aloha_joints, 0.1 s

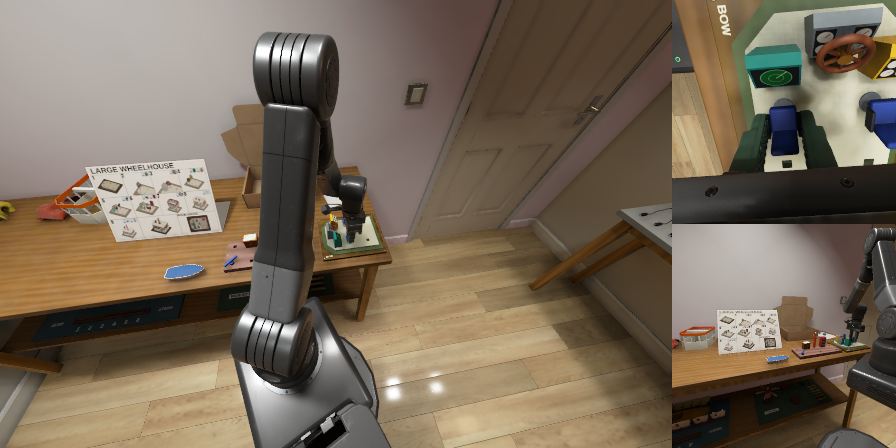R joints 45 42 103 0 35 -114, 311 -340 61, 0 0 -100, 94 -35 0, 28. Torso joints 478. Base. Camera -103 -39 716, 57 -33 -76, -50 -87 0
[0.779, 0.741, 1.796, -0.004, 0.603, -1.988, 0.25, 0.478, 0.000, 0.000, 0.000]

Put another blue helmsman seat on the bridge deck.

[0.778, 0.740, 1.800, -0.003, 0.600, -1.988, 0.39, 0.477, 0.000, 0.000, 0.000]
